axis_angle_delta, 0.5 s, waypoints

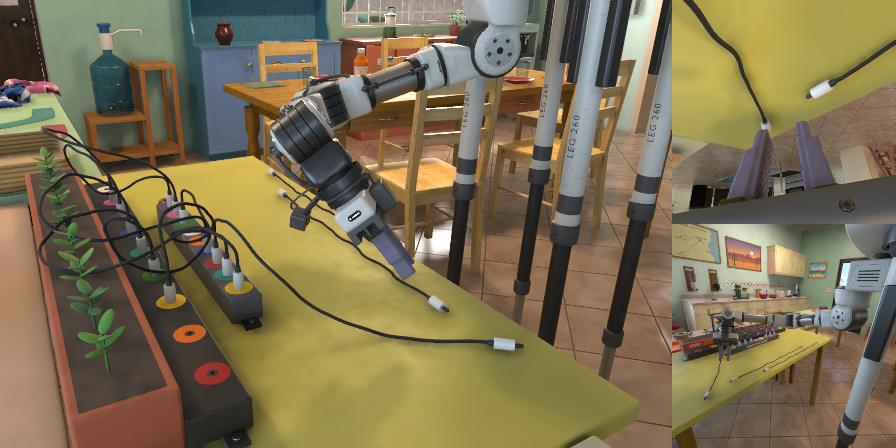R 660 316 93, -48 40 -78, -57 -82 -7, 23. Base. Camera 1079 862 434, -46 -80 -38, -87 49 1

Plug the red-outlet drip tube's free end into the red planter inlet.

position: -4.9 8.9 -3.8; rotation: 0.30 0.86 -0.42 13.5
